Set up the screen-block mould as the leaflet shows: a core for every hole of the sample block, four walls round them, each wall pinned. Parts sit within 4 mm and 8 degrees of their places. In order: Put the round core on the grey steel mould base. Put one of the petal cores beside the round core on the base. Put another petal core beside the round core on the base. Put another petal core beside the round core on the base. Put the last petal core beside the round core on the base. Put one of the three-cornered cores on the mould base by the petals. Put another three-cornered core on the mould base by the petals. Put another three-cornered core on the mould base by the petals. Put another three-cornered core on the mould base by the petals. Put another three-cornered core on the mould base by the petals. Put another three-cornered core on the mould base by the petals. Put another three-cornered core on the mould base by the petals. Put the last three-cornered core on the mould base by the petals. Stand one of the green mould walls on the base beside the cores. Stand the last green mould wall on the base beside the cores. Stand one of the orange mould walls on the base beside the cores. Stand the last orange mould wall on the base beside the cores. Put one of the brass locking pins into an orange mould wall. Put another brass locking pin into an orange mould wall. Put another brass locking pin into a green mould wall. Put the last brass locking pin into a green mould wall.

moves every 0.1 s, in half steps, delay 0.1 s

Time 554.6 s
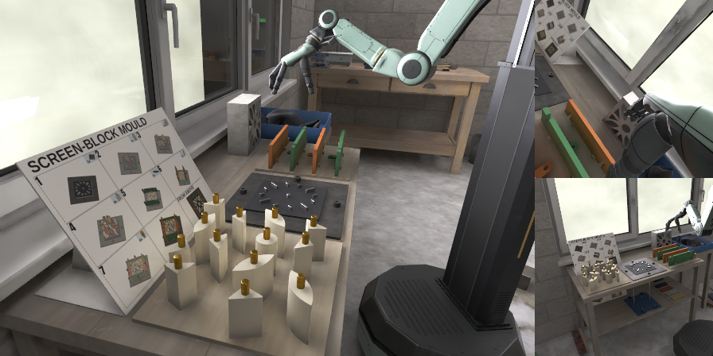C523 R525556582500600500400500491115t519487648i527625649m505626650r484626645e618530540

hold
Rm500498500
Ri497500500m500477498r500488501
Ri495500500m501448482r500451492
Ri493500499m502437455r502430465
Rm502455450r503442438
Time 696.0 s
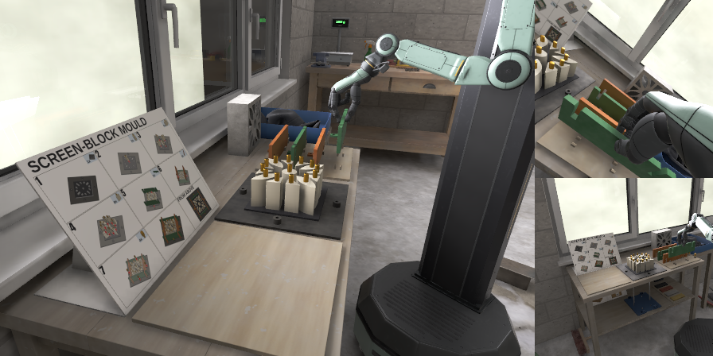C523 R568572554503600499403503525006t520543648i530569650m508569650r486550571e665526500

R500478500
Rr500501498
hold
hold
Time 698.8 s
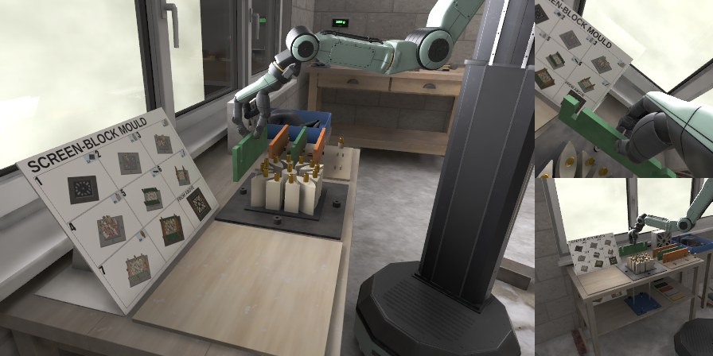C523 R490570484501600499403501524006t520543648i530569650m508569650r486551567e605514499

R501556502
R502556504
R501552502t501521493i498489496
R501544502
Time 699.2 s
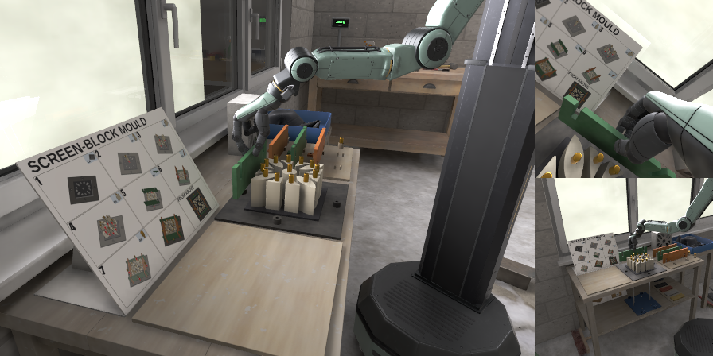C523 R490583485501600499403501524006t520543648i530569650m508569650r486551567e604513499

R501530502
R503518501
R502508499
hold
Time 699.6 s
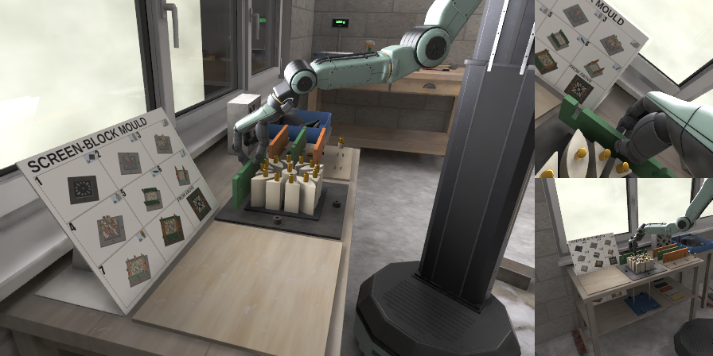C523 R490589485500600499403501524006t519543648i530569650m508569650r486551567e603513499

R500498500
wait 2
R501504502
R503510501500502500500
R502510499
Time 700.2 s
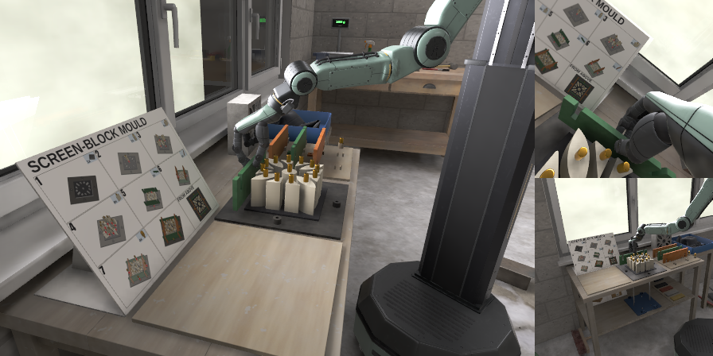C523 R491590485500600499403500524006t519543648i530569650m508569650r486551567e603512499

R500508500
R500508500
R500506500
R502504499
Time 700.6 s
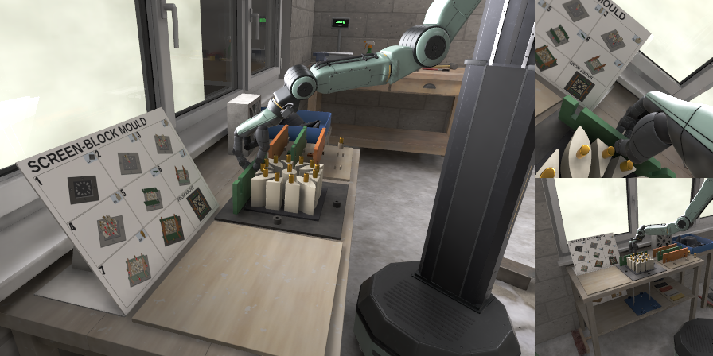C523 R491592485500600499403501525006t519543648i530569650m508569650r486551567e602512498

R504502498
R504502498
R502502499
hold
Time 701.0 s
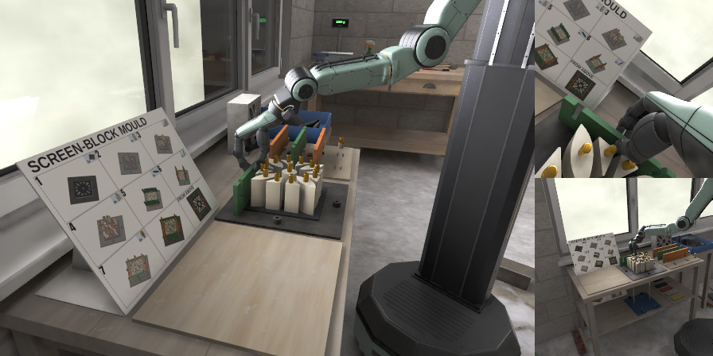C523 R491593485500600499403500525006t519543648i530569650m508569650r486551567e603512498

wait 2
R500500500t500511497i499494498m500494498
Rt499500500i500499500m500499500
Rt500499500i500501500m500501500
hold
Rt500500499i500501499m500501499
